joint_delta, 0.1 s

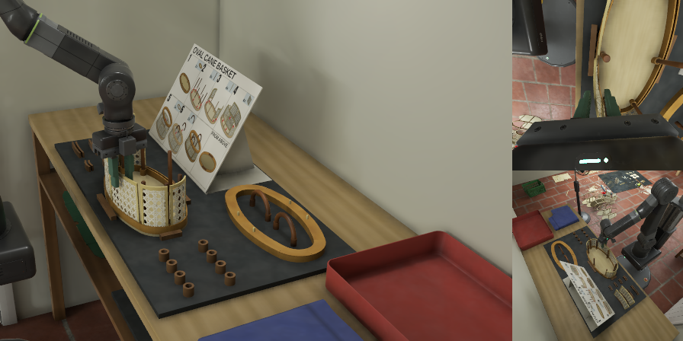R joints 18 16 107 -1 57 -117, 369 -171 119, 0 -1 -100, 99 17 0, 24. Torso joints 372. Base. Camera -58 -1510 824, 45 78 -44, 87 -49 4

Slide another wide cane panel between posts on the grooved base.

R483462471500567516500 B500500500
